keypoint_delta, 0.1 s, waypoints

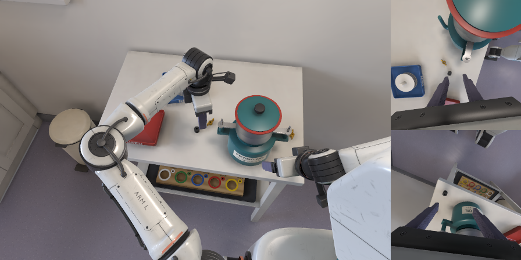R 233 780 318, -6 91 41, -99 -1 -13, 106. L -17 757 468, 0 100 0, 21 0 -98, 44. Base. Camera 890, -4 87 49, 100 5 0

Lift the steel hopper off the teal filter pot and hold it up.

R474466493484455585449455536 L509458485502500499499501498 B500500500
